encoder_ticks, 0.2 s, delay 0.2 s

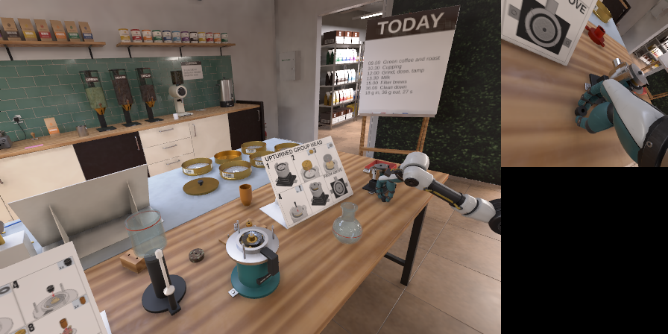R joints 47 12 81 -19 -95 45, 609 -397 821, 0 0 -100, 55 -83 0, 18, tips 15 28 125, 24 63 125, 6 61 126, -10 41 66, -21 39 60. Torso joints 221. Base. Camera 817 655 1380, 35 -86 -37, -94 -34 -7
2584,2180,2968,1833,969,2563,18,15,28,125,24,63,125,6,61,126,-10,41,66,-21,39,60,221,0,0,2048

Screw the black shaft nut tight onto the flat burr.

2589,2179,2973,1832,960,2558,1,16,42,121,23,58,123,6,56,123,-10,41,62,-20,39,57,221,0,0,2048
